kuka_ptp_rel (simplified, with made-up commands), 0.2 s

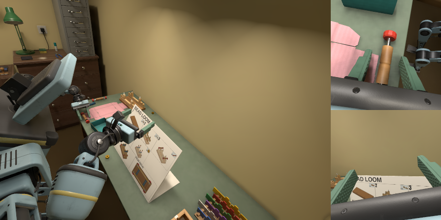R joints 34 95 34 133 65 -38 -130, 505 -313 383, 94 35 -7, 35 -94 -3, 110. L joints 134 88 -112 120 -55 58 -70, 403 303 19, 5 -69 -73, -100 -6 0, 50. Torso joints 300. Base. Camera 247 -760 770, 55 63 -55, 80 -59 11

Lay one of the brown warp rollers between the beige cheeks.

L: PTP_REL {A1 -0.07, A2 -0.06, A3 -0.04, A4 -0.01, A5 0.02, A6 -0.08, A7 -0.05}
L: GRIP(10.3)
